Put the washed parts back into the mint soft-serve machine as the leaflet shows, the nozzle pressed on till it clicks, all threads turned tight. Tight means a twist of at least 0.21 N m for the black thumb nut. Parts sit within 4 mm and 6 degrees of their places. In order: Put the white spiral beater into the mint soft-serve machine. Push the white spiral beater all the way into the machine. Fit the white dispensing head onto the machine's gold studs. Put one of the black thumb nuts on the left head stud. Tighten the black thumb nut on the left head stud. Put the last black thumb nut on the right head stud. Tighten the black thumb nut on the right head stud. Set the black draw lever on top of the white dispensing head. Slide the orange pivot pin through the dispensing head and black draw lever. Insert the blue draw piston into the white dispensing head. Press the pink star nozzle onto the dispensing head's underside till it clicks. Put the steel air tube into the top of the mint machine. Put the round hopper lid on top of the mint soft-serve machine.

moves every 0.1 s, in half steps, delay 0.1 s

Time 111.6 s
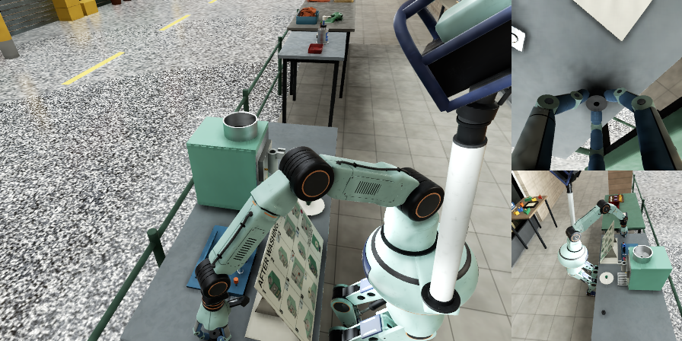C536 R459737375492600496483495402026t500479646i518510646m481510646e522616404

R500496500
R500482500m516492493
R500464500
R502450503499506498500
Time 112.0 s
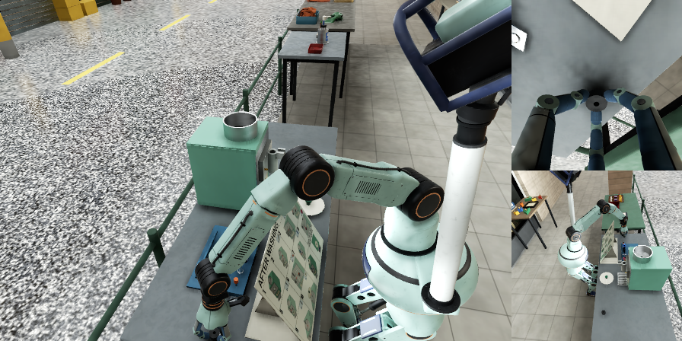C536 R459735376492600496483495402026t500479646i518510646m481510646e523614405

R502440508494516494500
R505434516485534490500
R506432522477550485500
R507432531472560480500
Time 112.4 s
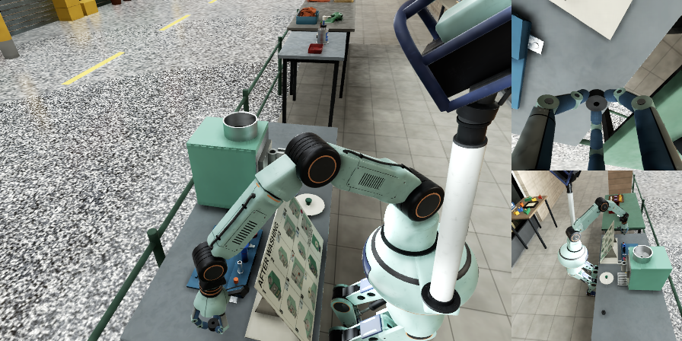C536 R460721378495599490465489407026t500479646i518510646m481510646e527605411

R508434533470566476500
R510434533469566474500
R510434533468566473500
R513436534467564471500
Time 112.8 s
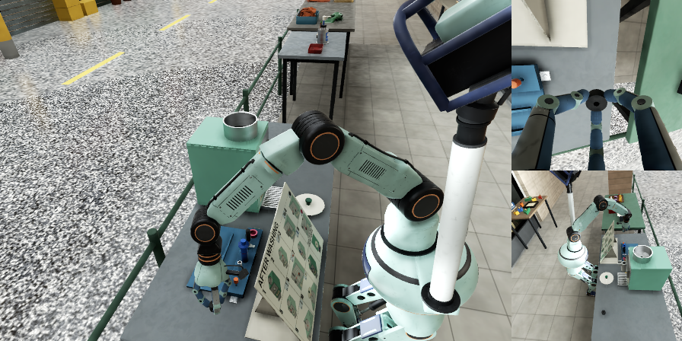C536 R462707384502595468423481439026t500479646i518510646m481510646e531597422

R513438534466564469500i486490492m516493492
R513438534466564469500
R515438533466562469500
R515438533465560467500
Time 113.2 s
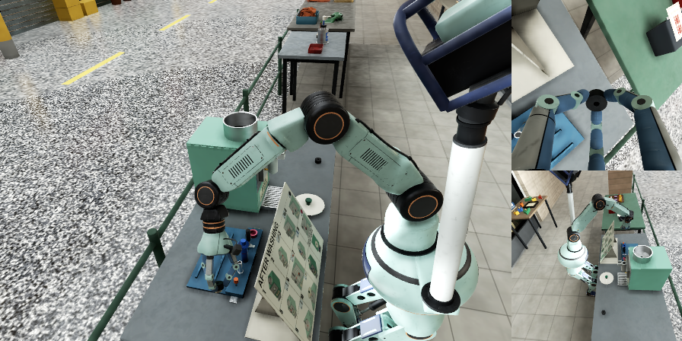C536 R465692390500583444401492487026t500479646i518510646m482510646e537590431

R515438533462558467500
R514436536461560465500
R516438535461558465500
R515440533459556466500
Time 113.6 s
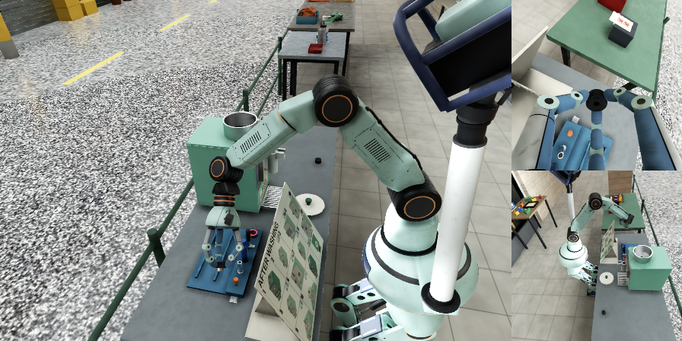C536 R468680396491568427405515526026t500479646i518510646m482510646e543585437

R513440534459554466500
R514438536458554464500
R514440536456552465500
R514440536452550466500i485491493m515492493
